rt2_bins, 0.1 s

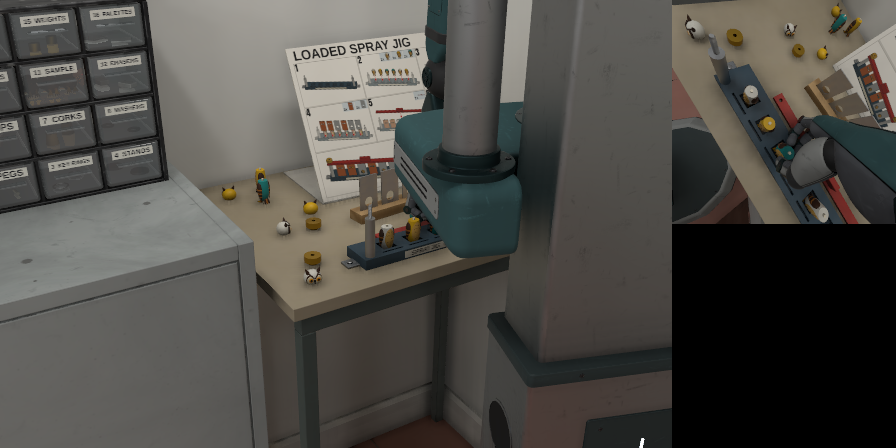R 355 47 42, -44 -34 -83, 68 47 -56, 8, tips 18 53 117, 24 78 98, 5 75 105. Base. Camera -708 412 551, 90 -15 -42, -17 -98 -2

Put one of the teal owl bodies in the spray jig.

0 128 128 128 128 128 128 255 127 121 132 128 128 128 128 128 128 128 128 128
